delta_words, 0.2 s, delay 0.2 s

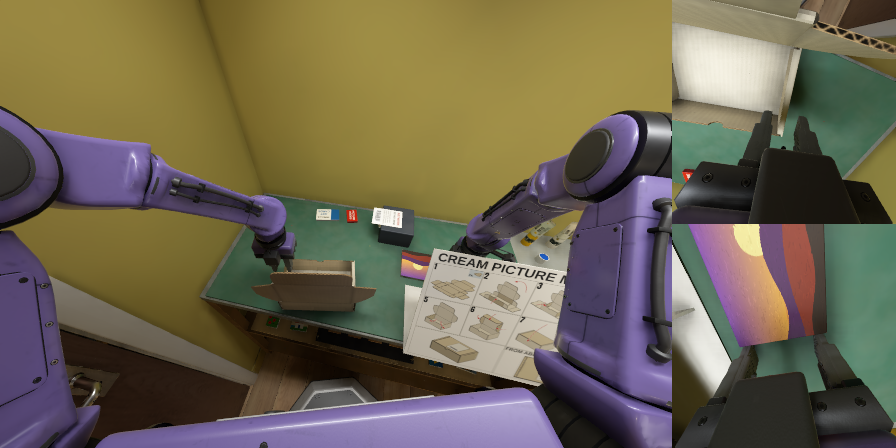R 376 643 342, 1 100 0, 23 0 97, 70. L -149 552 312, 1 100 0, -100 1 4, 30. Base. Head -5 50. Camera 1518, 0 77 64, 100 0 0

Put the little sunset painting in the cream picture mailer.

R left 74 down 1 away 16 tipaway 0 L right 0 B500500500
